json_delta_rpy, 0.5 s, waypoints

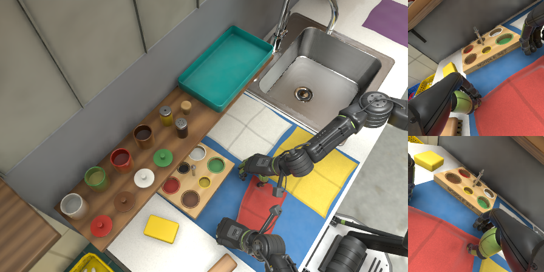R 534 185 29, -2 10 -100, 99 15 -1, 40, tips 15 19 125, 21 74 125, 4 74 125, -13 75 122, -28 77 109. L 492 365 26, 2 -10 -100, -99 -16 0, 0, tips 14 -41 124, 19 -52 126, 3 -51 125, -13 -47 121, -28 -49 109. Base. Camera 434 584 1038, 29 -38 -88, -79 -61 0

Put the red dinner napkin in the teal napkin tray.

{"right": {"position": {"x": -3.9, "y": -0.6, "z": 3.5}, "rotation": {"roll": 2.2, "pitch": -13.6, "yaw": 0.2}, "grip": 0.41, "thumb": {"thumb_x": 0.1, "thumb_y": -0.5, "thumb_z": 0.0}, "index": {"index_x": 0.0, "index_y": 0.4, "index_z": 0.0}, "middle": {"middle_x": 0.0, "middle_y": -0.1, "middle_z": 0.0}, "ring": {"ring_x": 0.0, "ring_y": 0.1, "ring_z": 0.0}, "little": {"little_x": 0.4, "little_y": 0.1, "little_z": 0.0}}, "left": {"position": {"x": 0.0, "y": 0.2, "z": 0.1}, "thumb": {"thumb_x": 3.3, "thumb_y": -20.2, "thumb_z": -8.2}, "index": {"index_x": 0.3, "index_y": 14.0, "index_z": -5.7}, "middle": {"middle_x": 0.7, "middle_y": 5.4, "middle_z": -2.7}, "ring": {"ring_x": 0.0, "ring_y": 0.1, "ring_z": 0.0}, "little": {"little_x": 0.1, "little_y": 0.0, "little_z": 0.0}}, "base": {"forward": 0.1, "left": 0.1, "turn_left": 0.0}}
